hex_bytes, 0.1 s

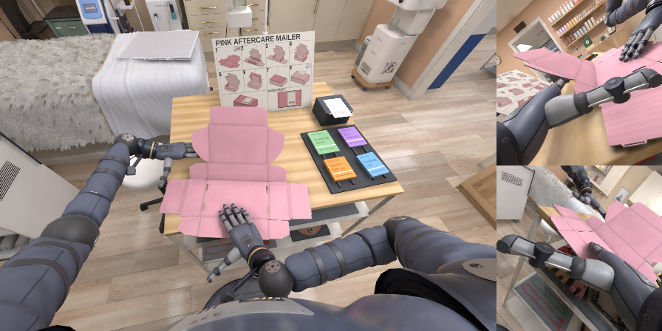R -37 641 171, -17 97 19, -46 -25 85, 96, tips 122 1 32, 25 146 94, 4 158 96, -20 149 92, -39 124 84. L -204 602 423, 45 89 -2, -89 44 -16, 96, tips 122 -1 31, 22 -144 96, 4 -153 102, -18 -145 98, -39 -125 82. Base. Head -8 54. Camera 1480, 0 81 59, 100 0 0

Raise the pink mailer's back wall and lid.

80080080080080080000080080080080780F7F480080080081E7DD82A80080080089B7D77F57E68028030008008008008378017FA800800800800800800800800800800800800800800
